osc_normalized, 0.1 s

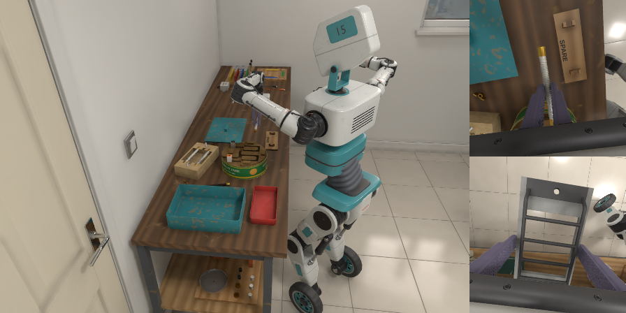R 418 -523 158, 0 0 -100, -58 81 0, 120. L 498 53 145, 0 0 -100, -79 -61 0, 13. Base. Camera -679 1252 1025, 63 -55 -54, -67 -74 -3

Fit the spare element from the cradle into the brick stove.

[0.000, 0.000, 0.000, 0.000, 0.000, 0.000, -0.71, 0.033, 0.140, -0.001, -0.010, -0.005, -0.022, 0.87, 0.000, 0.000, 0.000]
